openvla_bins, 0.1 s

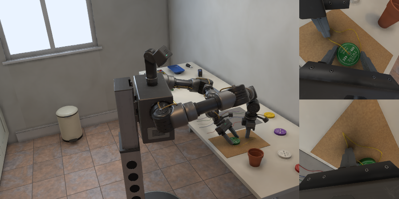R 589 220 1750, -1 90 44, -18 44 -88, 0. L 502 239 1724, 61 78 -10, -61 39 -69, 69. Base. Camera 1019, -7 -90 -43

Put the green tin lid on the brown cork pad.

131 127 128 128 128 128 0 128 128 128 128 128 128 127 128 128 128
